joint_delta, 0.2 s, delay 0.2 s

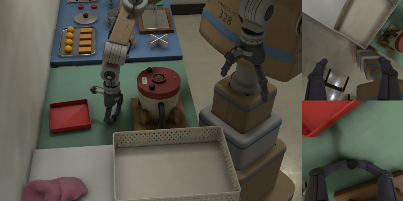R joints 83 10 -127 52 -53 15 -69, 477 -235 1, 0 0 -100, -87 -49 0, 17, tips 0 -18 130, 0 15 131. L joints 149 27 -119 114 -70 46 -98, 332 223 381, 0 0 -100, 0 -100 0, 126, tips 0 75 146, 0 -74 147. Torso joints 481. Base. Camera 1102 774 1103, -47 -59 -65, -78 63 0

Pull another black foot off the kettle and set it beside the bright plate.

R533519515549477491512525t500489500i500514500 B500500500
